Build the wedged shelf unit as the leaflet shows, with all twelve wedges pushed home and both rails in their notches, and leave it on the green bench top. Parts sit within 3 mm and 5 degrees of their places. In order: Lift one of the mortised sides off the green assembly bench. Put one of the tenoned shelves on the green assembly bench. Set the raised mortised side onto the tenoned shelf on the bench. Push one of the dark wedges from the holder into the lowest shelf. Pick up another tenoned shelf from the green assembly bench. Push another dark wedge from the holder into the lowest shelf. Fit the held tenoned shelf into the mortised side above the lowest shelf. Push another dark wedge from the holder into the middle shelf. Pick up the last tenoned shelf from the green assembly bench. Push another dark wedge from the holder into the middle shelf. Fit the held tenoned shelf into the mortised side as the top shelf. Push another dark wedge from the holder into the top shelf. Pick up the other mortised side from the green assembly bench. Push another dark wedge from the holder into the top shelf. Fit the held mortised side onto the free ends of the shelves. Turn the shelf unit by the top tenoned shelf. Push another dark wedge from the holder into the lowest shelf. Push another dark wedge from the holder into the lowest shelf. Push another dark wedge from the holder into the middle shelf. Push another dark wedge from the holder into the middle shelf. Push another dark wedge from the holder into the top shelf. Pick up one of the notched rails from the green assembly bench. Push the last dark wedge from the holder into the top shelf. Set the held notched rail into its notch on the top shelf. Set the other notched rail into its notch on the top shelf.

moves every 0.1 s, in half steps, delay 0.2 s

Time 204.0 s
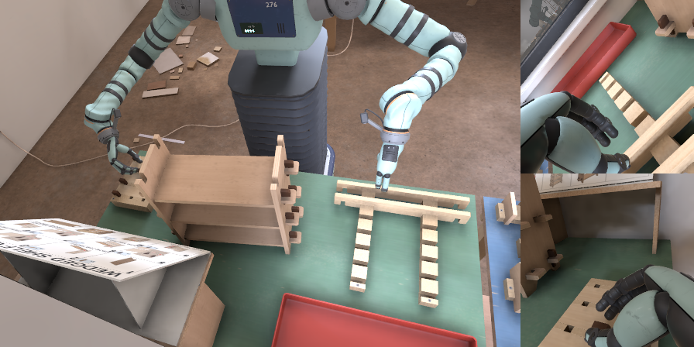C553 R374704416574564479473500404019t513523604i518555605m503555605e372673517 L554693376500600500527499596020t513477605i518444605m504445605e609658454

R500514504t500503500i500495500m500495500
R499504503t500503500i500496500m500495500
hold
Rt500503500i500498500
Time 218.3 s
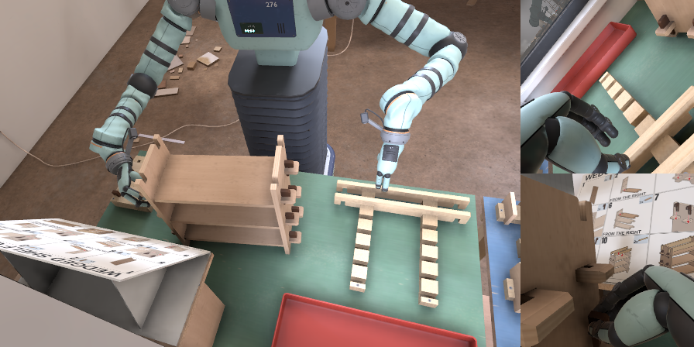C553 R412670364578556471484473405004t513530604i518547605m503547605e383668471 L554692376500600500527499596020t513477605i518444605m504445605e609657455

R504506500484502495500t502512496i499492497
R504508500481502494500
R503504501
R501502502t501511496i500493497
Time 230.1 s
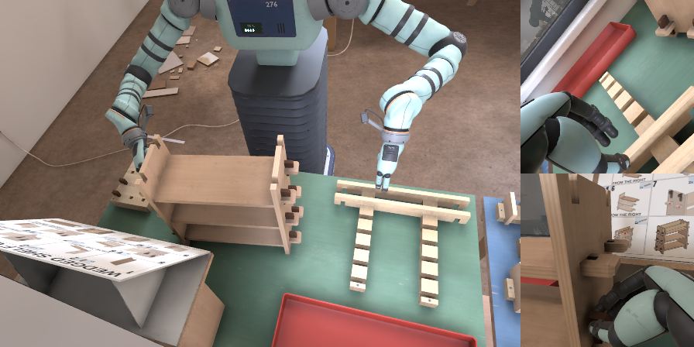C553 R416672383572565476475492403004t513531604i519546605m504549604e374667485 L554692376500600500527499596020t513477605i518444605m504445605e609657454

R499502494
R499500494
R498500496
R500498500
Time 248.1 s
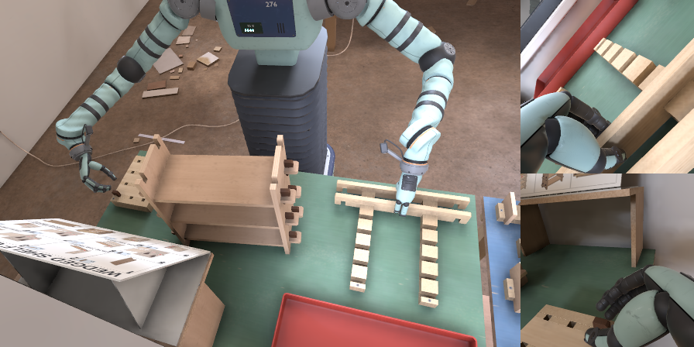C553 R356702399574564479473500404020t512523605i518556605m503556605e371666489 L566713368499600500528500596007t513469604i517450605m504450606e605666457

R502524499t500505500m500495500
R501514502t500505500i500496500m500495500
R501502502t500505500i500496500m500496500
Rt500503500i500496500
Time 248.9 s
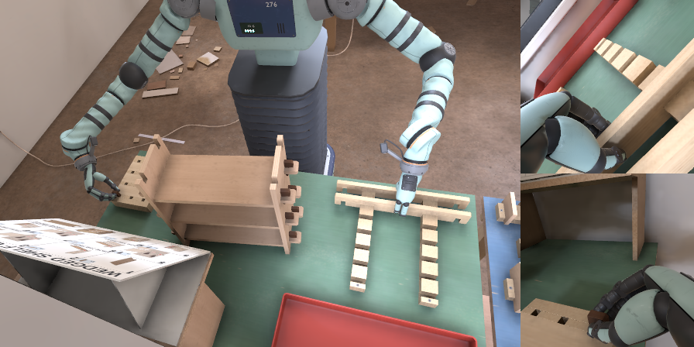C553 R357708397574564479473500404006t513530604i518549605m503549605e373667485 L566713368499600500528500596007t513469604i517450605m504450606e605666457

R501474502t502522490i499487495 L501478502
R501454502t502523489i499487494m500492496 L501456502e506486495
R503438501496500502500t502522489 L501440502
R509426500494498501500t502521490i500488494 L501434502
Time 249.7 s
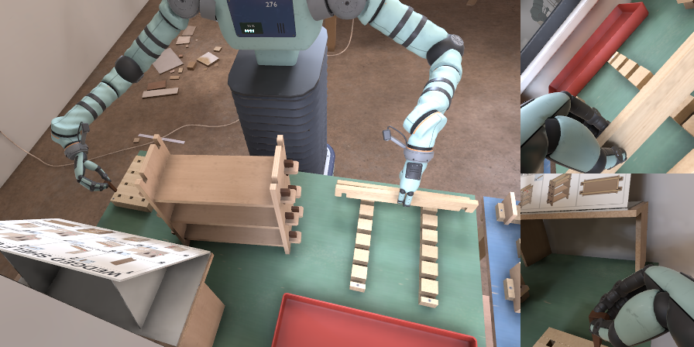C553 R361687395573564477474494404003t513532604i519548604m504548605e368663493 L567698368499600500527500596007t513469604i517450605m504450606e609658455

R581398479486494503500
R588402478487494502500
R590406479489494501500
R593410480489494501500e502484468
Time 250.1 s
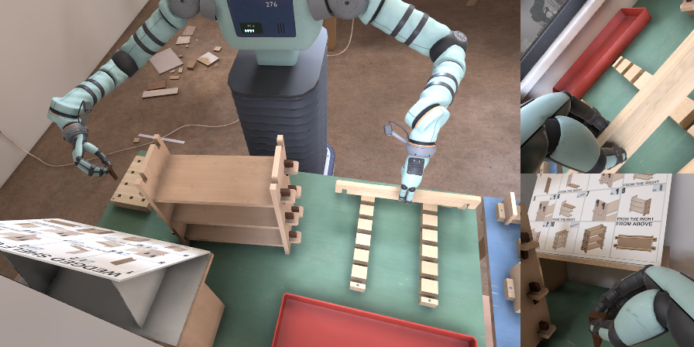C553 R377665391572564473479483404003t513532604i519548604m504548605e366659494 L567696368499600500527500596007t513469604i517450605m504450606e609657455

R598416481489492501500
R600422481491494500500
R595446483493494499500
R583472487493494499500
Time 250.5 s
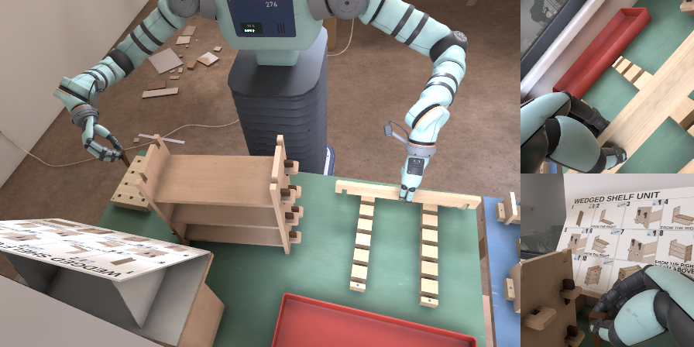C553 R398646386572563472484476404003t513532604i519548604m504548605e366655486 L567696368499600500527500596007t513469604i517450605m504450606e609657455

R559494492
R532508497
R516510501
hold
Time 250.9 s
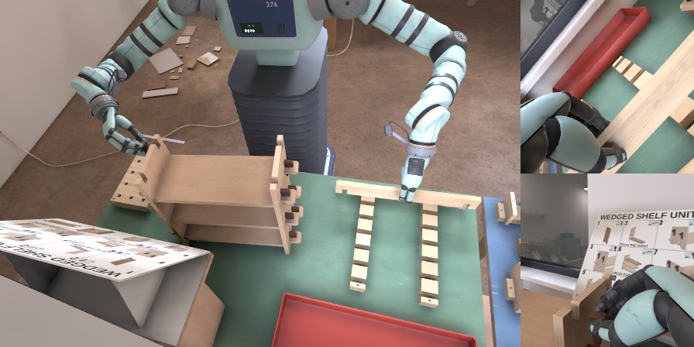C553 R414642383573562472486473405003t513532604i519548604m504548605e368655481 L567696368499600500528500596007t513469604i517450605m504450606e609657455

R501500502
hold
Rt503521490m500491495 L498496501
hold
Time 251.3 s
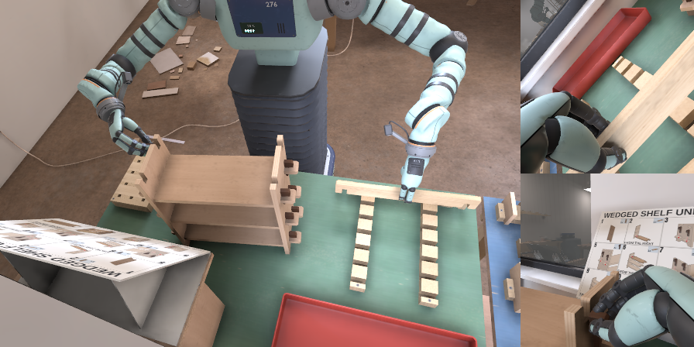C553 R416643383573562472486473405003t513532604i519548604m504548605e369656481 L567696368499600500528500596007t513469604i517450605m504450606e609657455

hold
hold
hold
R497496504 L499494503
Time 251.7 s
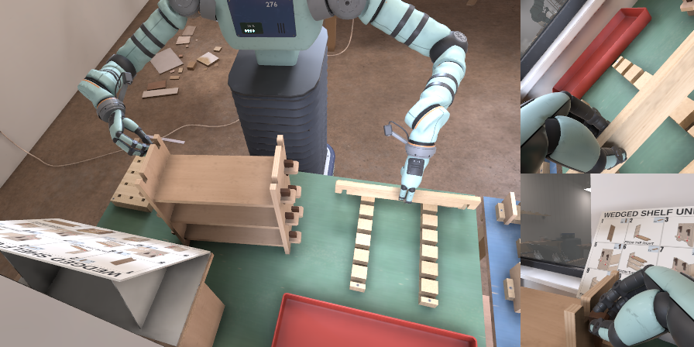C553 R416643383573562472486473405003t513532604i519548604m504548605e369656481 L566696367499600500528500596007t513469604i517450605m504450606e609657454

hold
L499496503
hold
R500498504
R502502504497500499500
R504508503493500495500 Lt501483494m500508496
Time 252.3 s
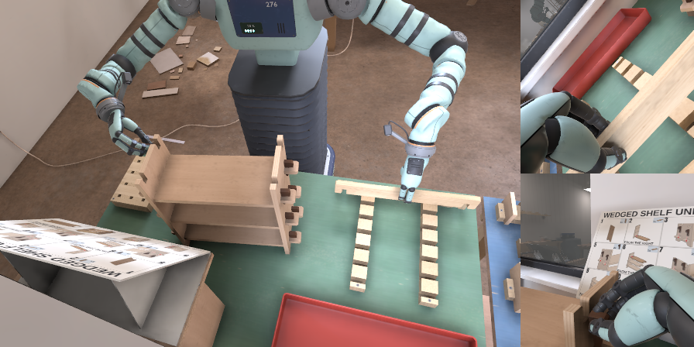C553 R415643383573562472486473405003t513532604i519548604m504548605e369656481 L566696368499600500528500596007t513469604i517450605m504450606e609657454

R502510504495498494500
R501506506
R500502504505500497500t503522489i498487494m500490495
R500498504516500496500
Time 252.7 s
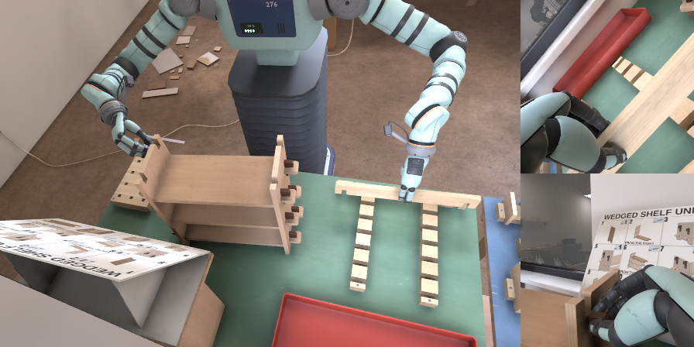C553 R416645383575559470486470406003t513532604i519548604m504548605e370659483 L566696368499600500528500596007t513470605i517450605m504451605e609657454

R499496503525500496500
R499496503529500496500
R500496500527500495500
R499498498521500496500
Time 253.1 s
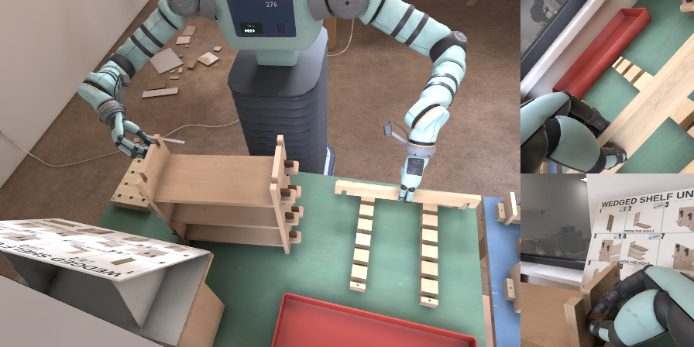C553 R416646383577561480485487402003t513532604i518548604m502548604e368653480 L566696367499600500527500596007t513470605i517450605m504451605e609657454

R498500496513500498500
R499502494t504524489i499488496m502490495
R499502494
Ri499488495
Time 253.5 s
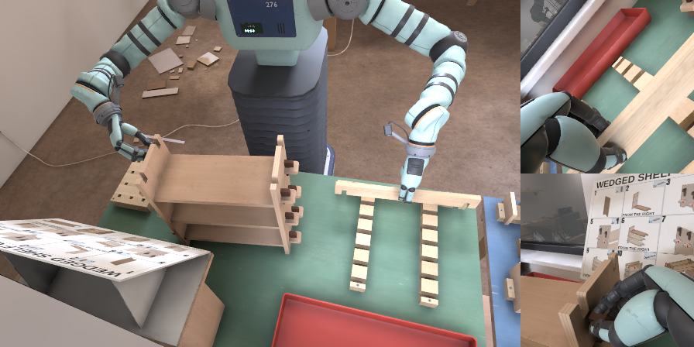C553 R416646382578561487485497401003t512532604i518547604m503548604e368650477 L566696368499600500528500596007t513470605i517450605m504451605e609657455

Rt503523489
Rt503521491i498489495m500491496
Rt503520491i498490496
R499504503m500492496
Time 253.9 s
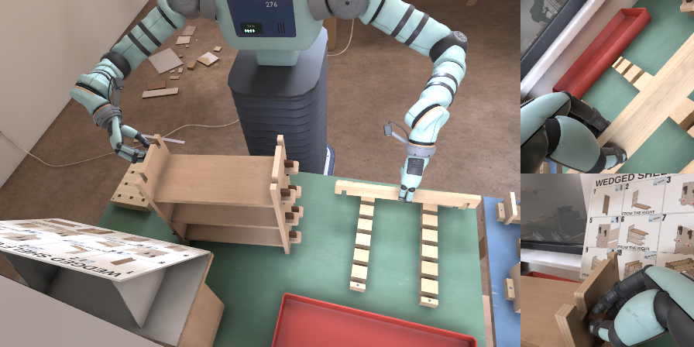C553 R416646381578561487485497401003t513532604i519547604m504548604e368650477 L566696368499600500528500596007t513470605i517450605m504451605e609657454

R500516500t502519492i499491496
R500524500
R501526502i499490496e509522500
R501524502e509522500
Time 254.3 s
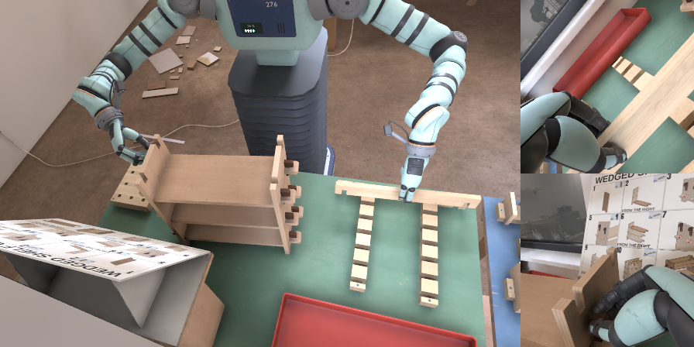C553 R416650381578561487485497401004t513532604i518548604m504548604e369652477 L566696368499600500528500596007t513470605i517450605m504451605e609657454

R498522501t503520491i499489496m500491496e507516501
R499516503t501511496i499495498m500496498e504510500
Rt499500500i500501500m500500501e504508500
R500514500t500499500i500501500m500501501
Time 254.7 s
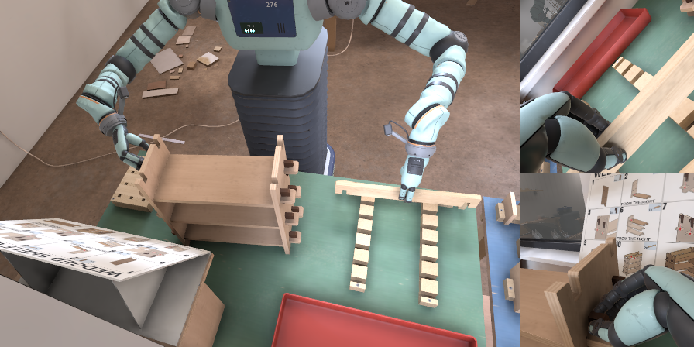C553 R416653381578561486485496401004t513532604i518548604m505548604e370655477 L567696368499600500528500596007t513470605i517450605m504451605e609657454

Rt500498500i500501500m499502501
Rt500499500i500502500m499503501
Rt500498499i500504500m500505501
Rt500494500i500508501m499508502
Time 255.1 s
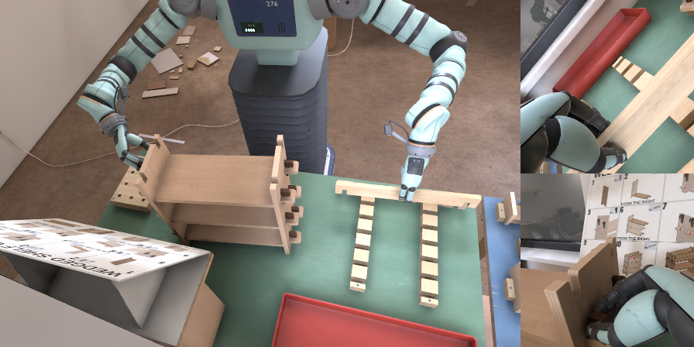C553 R416653381578561486485496401007t513529604i518549604m505548603e370655477 L567696368499600500527500596007t513470605i517450605m504451605e609657454

Ri500510501m499510503
Ri500511502m499511504
Ri501510502m498511504 Lt500482493
Ri501508502m498512505
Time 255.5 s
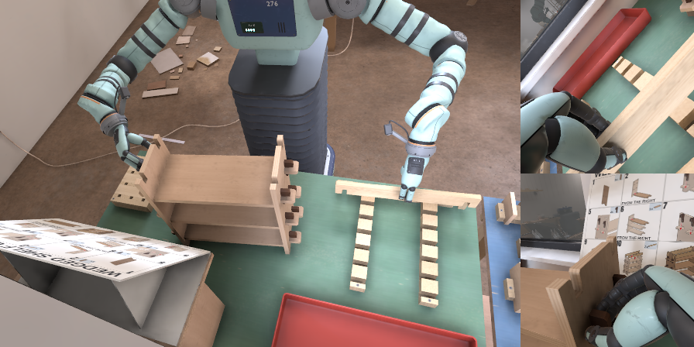C553 R416653381578561486485496401017t513524604i517556604m505551602e370655477 L567696368499600500528500596007t513470605i517450605m504451605e609657454

R499506498m497512505
R498504496m497513505
R498502496m496513505
R499500498i501502500m496513505
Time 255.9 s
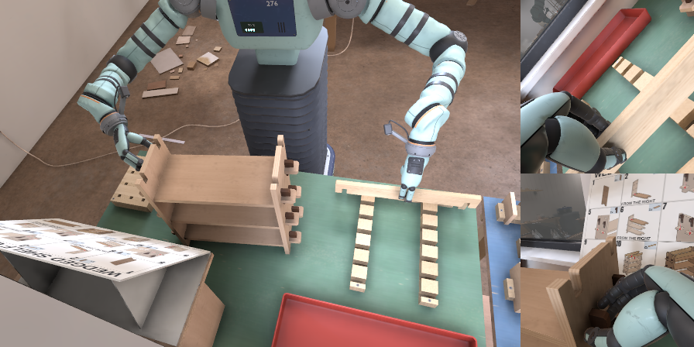C553 R416653381578561486485496401021t513523604i518561606m504553603e370655477 L567696368499600500528500596007t513470605i517450605m504451605e609657454

R497498499i501500500m496513504
R496498502i500498500m497513504
Ri500497500
Ri499495499m501498499
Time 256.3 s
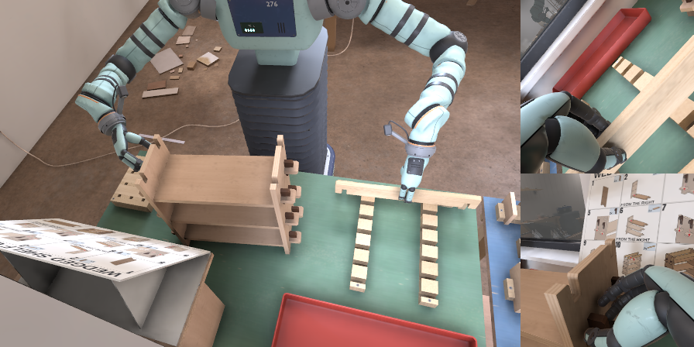C553 R415653381578561487485497401027t513523604i519562606m501563607e370654477 L566696368499600500528500596007t513470605i517450605m504451605e609657454

Ri499495499m503491497
R500494504m503491497
R493488504i500498500 L492484506500502500500
R480478506 L477466507503506501500
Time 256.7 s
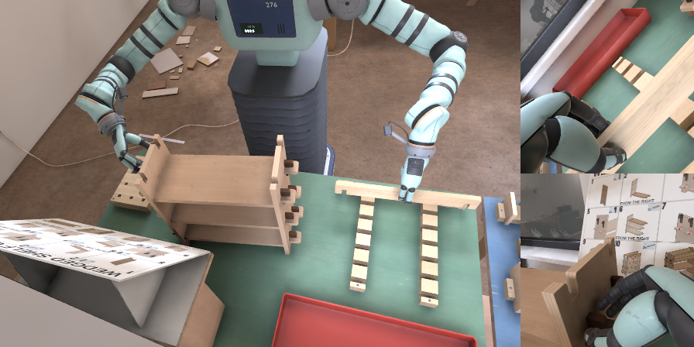C553 R415653381578561487485497401022t513523604i517556605m503558606e370654477 L566696368499600500528500596007t513470605i517450605m504451605e609657454

R471470513500494500500m500499500 L459444512507508501500
R467466523503480501500m500499500 L444420517507510501500
R470462538504468500500 L438404523507512501500
R478458554502462499500 L436400524505510502500e492452457
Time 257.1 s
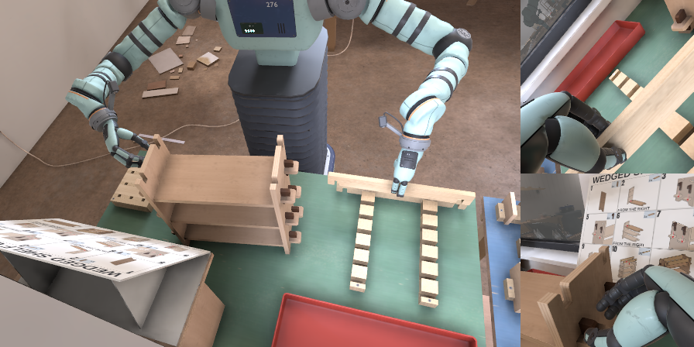C553 R410647383578562492492498400020t513523604i518556605m503556605e368650478 L558685370499600504533497594007t513470605i517450605m504451605e609651450

R487464554502466499500 L436398524505508502500e485454454
R494474541503474501500 L433400523504506503500
R500484527503484501500 L431400519504506503500
R500492513500492500500 L430402517
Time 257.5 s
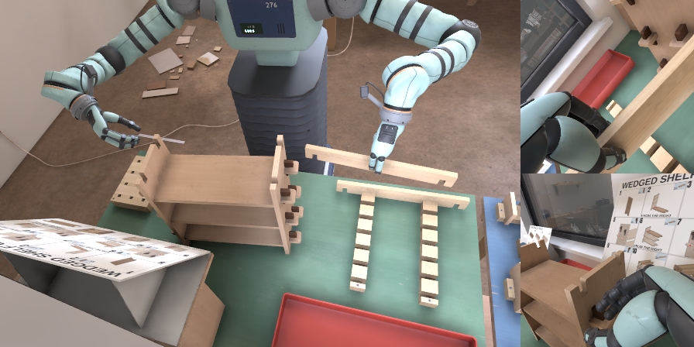C553 R407640394578562512516500401020t513523604i518555605m503556605e365645478 L544663375498600507539494592007t513470605i517450605m504451605e607639440

R501496506500496500500 L427404515501502502500
L422406510
L418410506499500503500
L412414500496500502500e424460438
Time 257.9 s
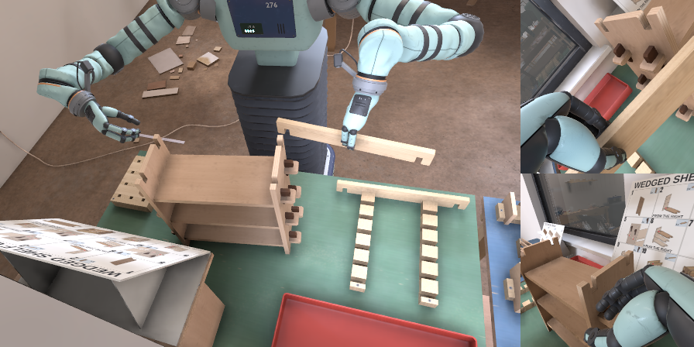C553 R407639396577562515520500402020t513523604i518555605m503556605e365644478 L527643377498600508541493591007t513470605i517450605m504451605e598627427

L410422494496498502500e414460441
L408428491496496502500e408456448
L402436485496496500500e400458454
L400442479494494501500e395462461
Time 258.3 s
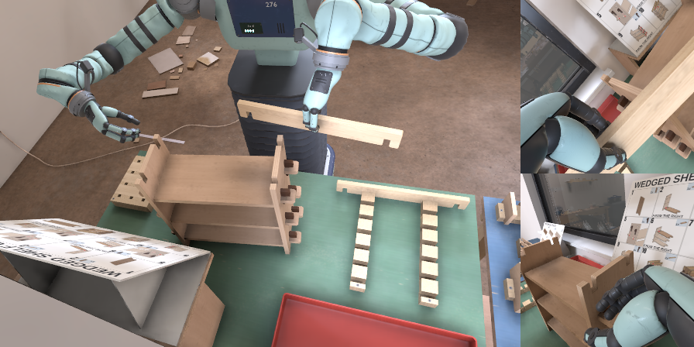C553 R407640396577562516520500402020t513523604i518555605m503556605e365644478 L508626375497600507539495592007t513470605i517450605m504451605e580617415

L397452474494494501500
L394462469494492501500
L393472462492490502500
R502496504 L393486458492490502500
